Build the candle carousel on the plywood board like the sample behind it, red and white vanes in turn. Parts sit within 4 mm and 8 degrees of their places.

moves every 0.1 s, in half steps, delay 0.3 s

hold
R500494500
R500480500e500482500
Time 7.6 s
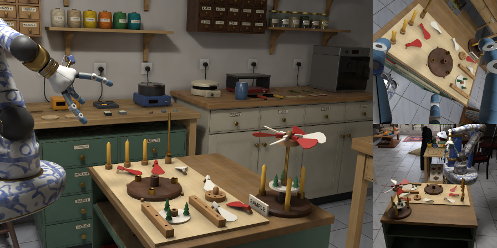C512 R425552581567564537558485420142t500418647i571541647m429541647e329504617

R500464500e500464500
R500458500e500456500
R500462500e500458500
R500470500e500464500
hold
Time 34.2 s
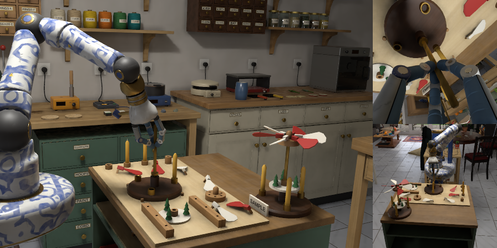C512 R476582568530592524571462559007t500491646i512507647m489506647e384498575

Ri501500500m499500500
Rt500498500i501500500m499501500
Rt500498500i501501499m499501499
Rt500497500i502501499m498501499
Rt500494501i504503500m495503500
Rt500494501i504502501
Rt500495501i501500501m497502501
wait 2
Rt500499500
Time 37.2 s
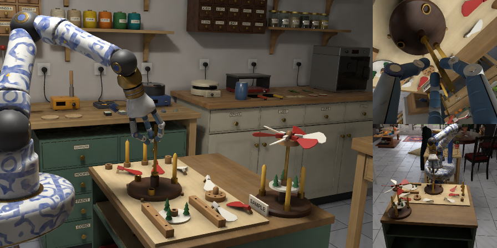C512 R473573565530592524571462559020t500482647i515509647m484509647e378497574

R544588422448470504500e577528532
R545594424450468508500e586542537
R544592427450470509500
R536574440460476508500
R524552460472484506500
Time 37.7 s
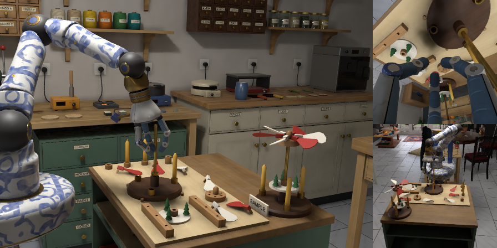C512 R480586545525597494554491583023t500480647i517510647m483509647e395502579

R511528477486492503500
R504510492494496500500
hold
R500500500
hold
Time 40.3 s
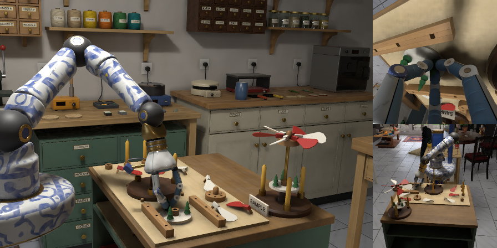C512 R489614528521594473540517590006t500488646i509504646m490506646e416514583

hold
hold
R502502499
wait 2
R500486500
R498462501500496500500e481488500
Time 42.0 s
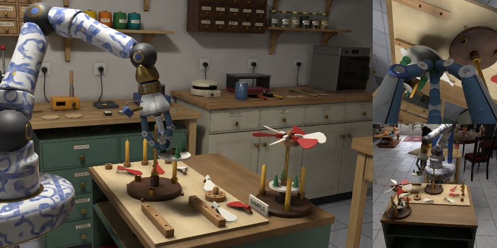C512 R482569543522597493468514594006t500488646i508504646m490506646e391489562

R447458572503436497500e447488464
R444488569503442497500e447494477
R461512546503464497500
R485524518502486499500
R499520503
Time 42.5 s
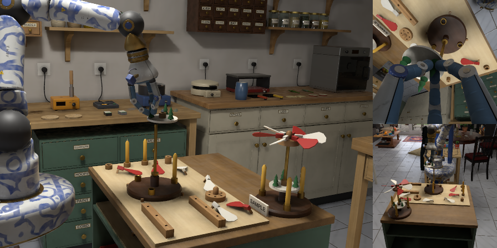C512 R470554562522597509422512562006t500488646i508504646m490506646e376485551

hold
hold
Rm511492493
hold
R500502500
R501504502
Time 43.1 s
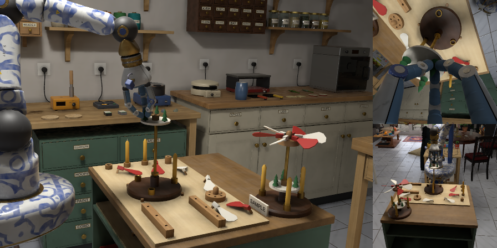C512 R469557564522597512419511557006t500488646i508504646m490505646e375484550

R501506502497502499500
R501508502496504499500
R498508501496504499500t499508496i493498497
R500508500
R500510500
R500510500
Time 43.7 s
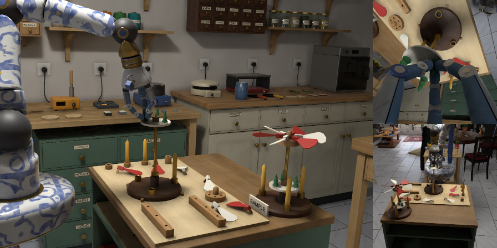C512 R469559564522597509420513558006t500488646i508504646m490505646e375485551

R500510500
R500510500e498504507
R500508500e499504509
R500508500t499508496m512491492e499502504
R500508500e502498499
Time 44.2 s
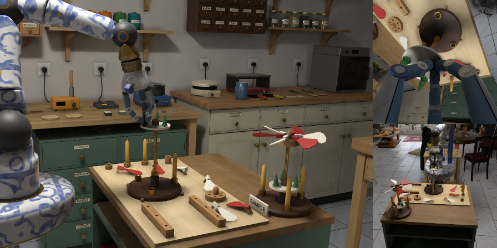C512 R469561564522597508420513559006t500488646i508504646m490505646e375485551

hold
R500502500
hold
hold
Rt499508496i494499497
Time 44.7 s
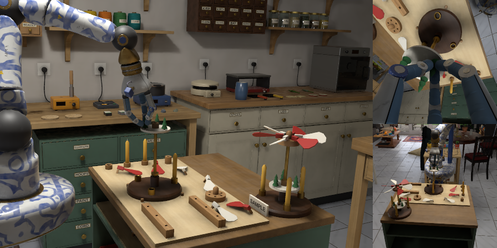C512 R469563564522597508420513559006t500488646i508504646m490505646e376485552

R500500500
R500512500
R499528498
R499550498
R500566500499500498500e517500500
R500574500e522500503
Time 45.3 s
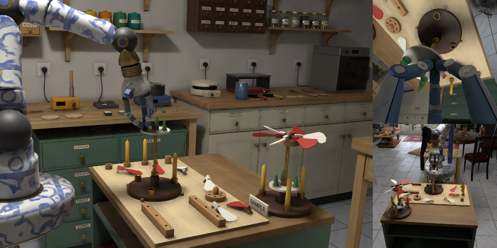C512 R469567564522597508420513559006t500488646i509505646m490505646e377485552

R498574501501500497500e528498501
R498576501e535498502
R500574500
R500562500
R499548498
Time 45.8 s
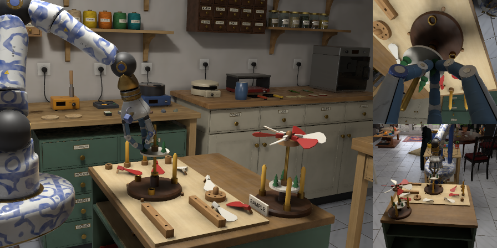C512 R468586564523597509420514559006t500488646i509505646m490505646e384484552

R499532498
R500516500
R500506500
hold
hold
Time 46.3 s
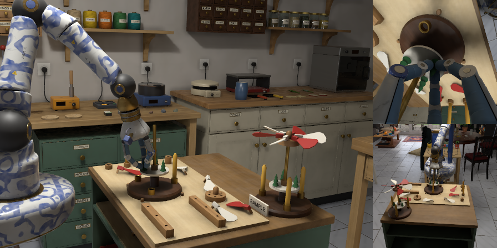C512 R468598564523597509420514558006t500488646i509505646m490505646e391486554

hold
Rt500504498i497499499m506496496
Rt500501500i499500500m501500500
Rt500499500i501501500m499500500
Rt500498500i502501500m499500500
Rt500498499m498500499
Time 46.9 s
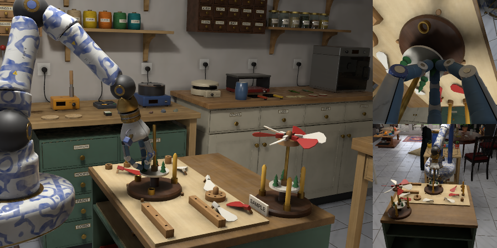C512 R468599564523597509420514559006t500488646i509505646m490506646e391486554

Rt500497500i503502500m498501500
Rt500497500m497502500
Ri504502500
Ri503502500
Rt500499500m499501500
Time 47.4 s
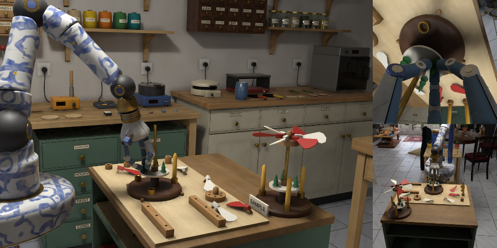C512 R468599564523597509420514559013t500485646i512506646m487507646e391486554

hold
Ri501501501
hold
hold
hold
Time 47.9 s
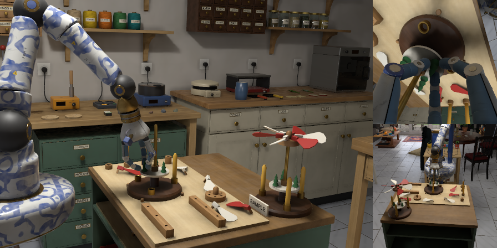C512 R468599564523597509420514559018t500483646i515508646m485509646e391486554

R496484499
R490468502t500497501i502501500m497502500
R477454513501494497500
R465452532503488497500t500497500e444490469
R455470565505484496500t500497500i503502500m497502500e447498487
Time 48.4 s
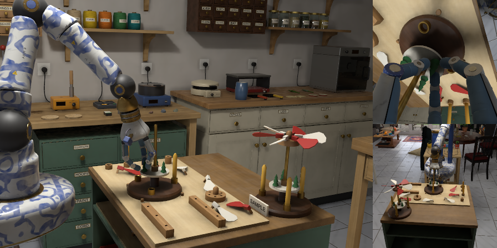C512 R468596564523597509420514559020t500482646i516509647m485509646e388485552

R452492596505482496500m498501500e460506508
R453500612505484496500e467510520
R456500614505486496500e470514528
R458498613505486496500e472516534
R458498615507486495500e474518535
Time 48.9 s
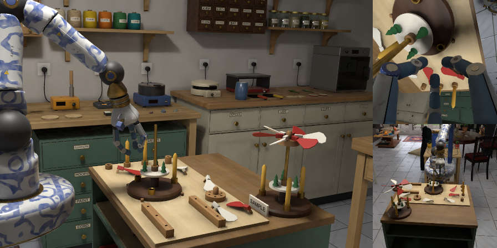C512 R458589580525596515414515549029t500478647i519511647m481511646e376485551

R458498615507484495500e475520532
R458498609506482494500e480520528
R467498586506482494500e488514519
R479498559507486495500e496506512
R491498529506492498500
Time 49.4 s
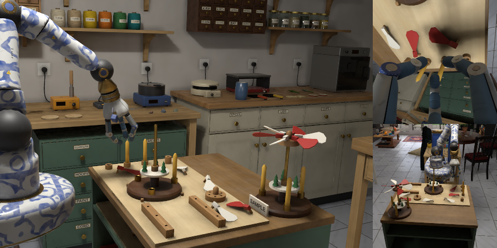C512 R447588611528594522409518538029t500477647i520511647m480511646e368490560

hold
R500500500
R500500500
R501504502
R510530509
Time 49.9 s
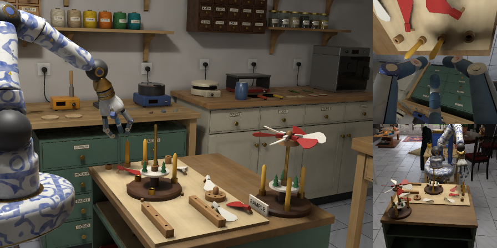C512 R443588621528592527407520531029t500477647i520511647m480511646e368491562

R520556514t500501500i499499500
R521564518m501499500
R518554515
R509530507
hold
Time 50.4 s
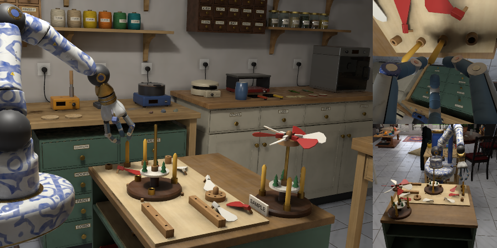C512 R446596624528592527407520531029t500478647i519511647m480511646e372495569

hold
R500500500t500503500i497498500m502499500
Rt500505500i495497500m504498500
Rt500505500i495497500m504498500
Rt500505500i495497500m504498500
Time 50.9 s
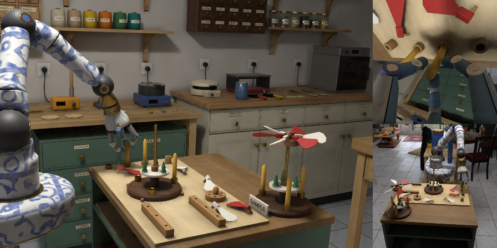C512 R447602625528592527407519531027t500479647i519511647m481510646e375496572

Rt500505500i495497500m504498500
Rt500505500i495497500m504498500
Ri497498499m505498500
Rt500504497i494497496m505497497
Rt500508495i489494493m510494493
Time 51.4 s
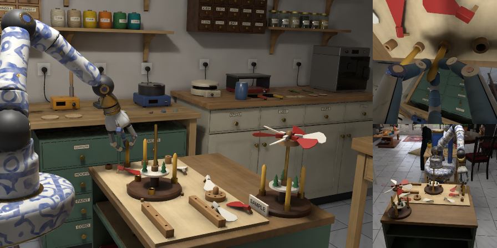C512 R447602625528592527407519531013t500486647i512507647m486508647e375496572

Rt500511494i485492491m514492491
Ri486492492m513492492
hold
hold
R500482500
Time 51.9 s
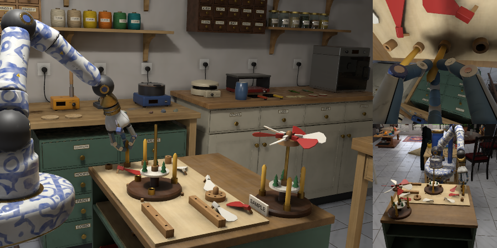C512 R447602625528592527407519530009t500488646i510506646m488507646e375496572

R502466493
R507458461500504500500
R515460422499510503500
R520466395499516503500
R524474383499518503500e500466434
R524478379499518503500e500472436
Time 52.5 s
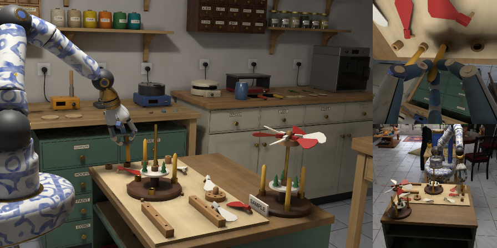C512 R449594617528592526408519534009t500488646i510506646m488507646e374491564

R522478379499520504500e495476440
R522478377498522505500e487486452
R521478380497524503500e475496471
R520474378497528503500e464504489
R522474379497532503500e470506505
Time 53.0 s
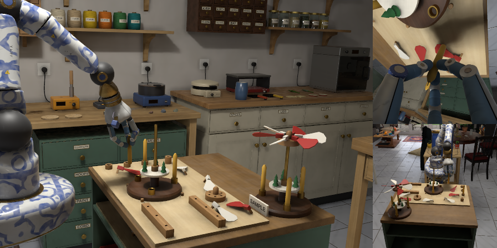C512 R455587585529593522414515549009t500488646i510506646m488507646e374483546

R539480388499538503500e498502513
R554492402499542503500e534496511
R567512433498540501500
R573530467498536501500
R560534489500526500500e585490470
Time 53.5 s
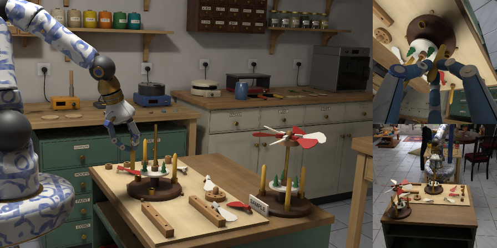C512 R463582555532594513433513573009t500488646i510506646m488507646e373483545

R533532497501512497500
R511522500
R501510502
Rt500508496i490494494m510493494
Rt500507497i492495496m508494496
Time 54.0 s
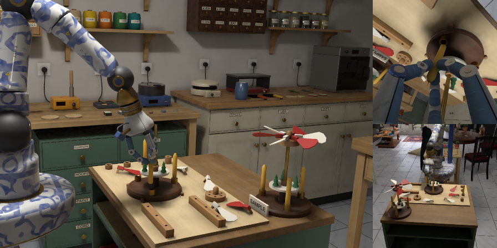C512 R475590551533594507447513584009t500488646i510506646m488507646e390481540

hold
R502502499i491495495
R502504499498500501500m508494495
R503504501
R503506503496500501500
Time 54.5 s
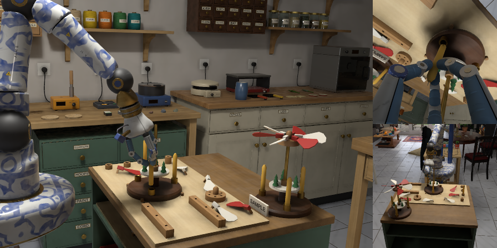C512 R475591551534594506448513584010t500487646i510506647m488507646e390481540

R503508501494500500500
R503510501494500500500
R503510501496500501500
R502510499
R500510500
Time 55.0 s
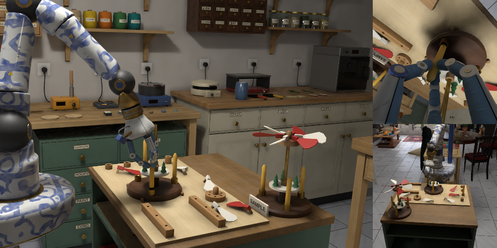C512 R475593551533594503447516584010t500487646i510506647m488507646e391482545

R500510500
R500510500
R500512500
R500512500
R500512500t500509496i491494495m510494495
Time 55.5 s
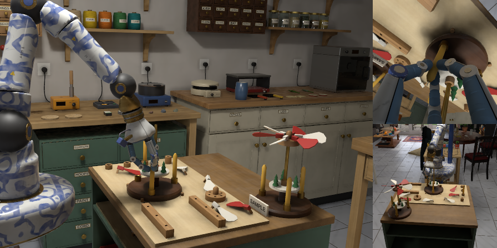C512 R476596551532595502447516583010t500487646i510506646m487507646e393483547

R500510500t500510495i489493494m511493494
R500508500i488492493m513492493
Rt500510495
hold
hold
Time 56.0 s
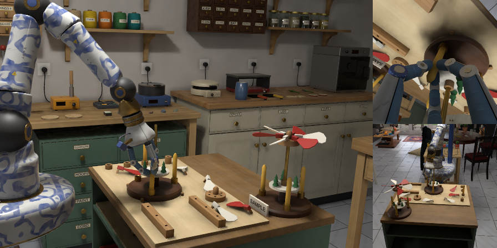C512 R476598551532595502447516584009t500488646i510505646m487507646e395484548

R500500500
hold
hold
hold
R500500500
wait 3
Rt500508496i492495495m509494495
Rt500502499i498498499m503498499
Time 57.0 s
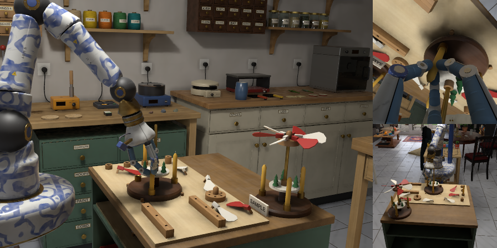C512 R475598551532595502447516583009t500487646i510506646m488507646e395484547

Rt500499500i501500500m499500500
Rt500499500i501501500m499501500
Rt500498500i501501500m498501500
Rt500498500i502501500m498501500
Rt500495500i506503500m496502500
Rm497502500
Ri504503500m499501500
Rm500501500
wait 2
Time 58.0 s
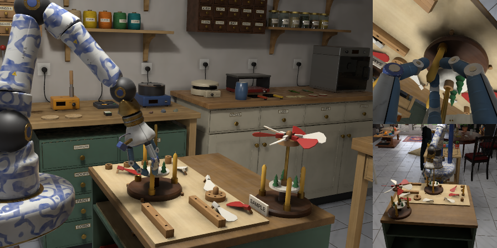C512 R475598551532595502447516583023t500480647i517509647m483509646e395484547

R496490499
R490476502500502500500t500499500m499500500
R478460504503506501500
R469448507505508502500e438492482
R454454525514522503500t500498500i502501500m498501500e424502506
R439470554525540506500t500499500i501500500m499501500e417512528
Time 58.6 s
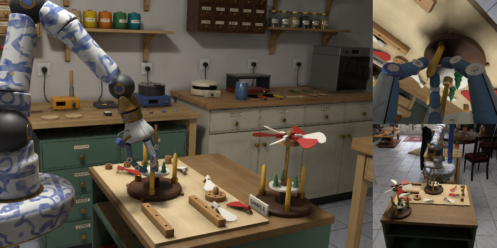C512 R473593551532595502449516585024t500480647i517510647m482510646e390482545

R442486580531548508500t500498500i502501500m498501500e433518537
R459496600531548510500e459518538
R476502611529544511500e483518540
R486506615527538511500e497520544
R493508617526536512500e504522547
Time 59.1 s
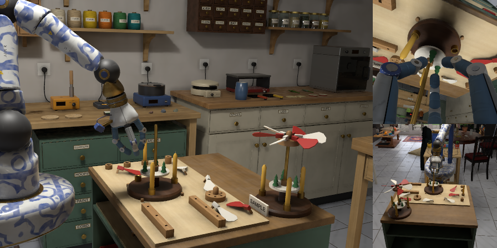C512 R460586568531594512480494598029t500477647i519511647m481511646e372485551

R496508618526536512500e506526553
R498506620526536514500e505530556
R500504619526538514500
R504504618527540516500
R505504615528540518500
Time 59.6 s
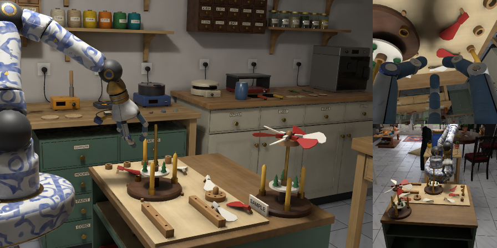C512 R458587599527594522516473595029t500477647i520511647m480511646e371493566

R505502598525534516500
R504500571519524512500
R503500539511514507500
R504500516505506502500
hold
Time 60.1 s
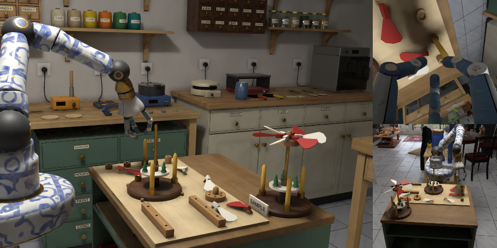C512 R459588626524591533549459577029t500477647i520511647m480511646e373502578

hold
R502506499
R510532509
R517556517t500502500i499500500m501500500
R520562520t500504499i496498499m504498499
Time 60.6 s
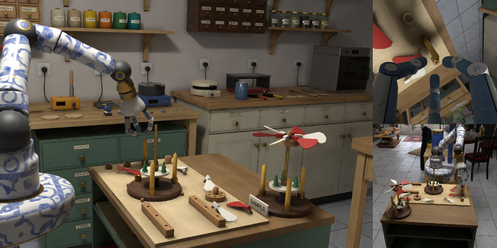C512 R460589628524591534552458575029t500477647i520511647m480511646e373503579

R516554520t500501500i499500500m501500500
R508532510
hold
Ri501500500
R500498500t500503500i498499500m502499500
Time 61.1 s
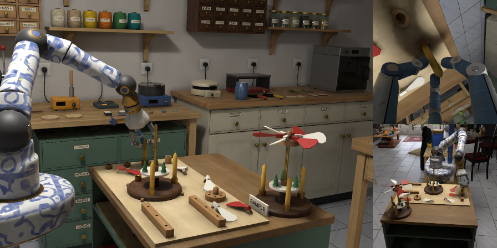C512 R464602633524591534552459575026t500479646i518511646m482511646e379510586

Rt500505500i496497500m504498500
Rt500505500
Rt500505500i496497500m504498500
Rt500505500i496498500m504498500
Rt500505500i496498500m504498500
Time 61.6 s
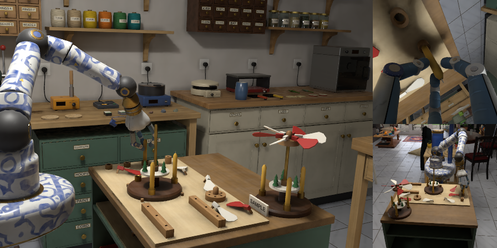C512 R464602633524591534552458575019t500483647i515509647m484509646e379510586

Rt500505500i495498500m504497500
Rt500502498i496498498m503498498
Rt500506496i491495494m508495495
Rt500510494i487492491m513492491
Rm513493492
